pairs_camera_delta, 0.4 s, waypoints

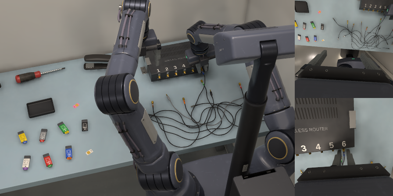R 219 -117 1960, 15 54 83, 95 -31 3, 16. L -28 -105 1553, 1 66 75, 97 -19 15, 110. Camera 1446, -1 -66 -75

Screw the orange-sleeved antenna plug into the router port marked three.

R: position x=-34 y=+28 z=-54 rotation rx=-3.0 ry=-0.4 rz=+5.4 | L: position x=+0 y=+0 z=+0 rotation rx=+0.1 ry=+0.0 rz=+0.0
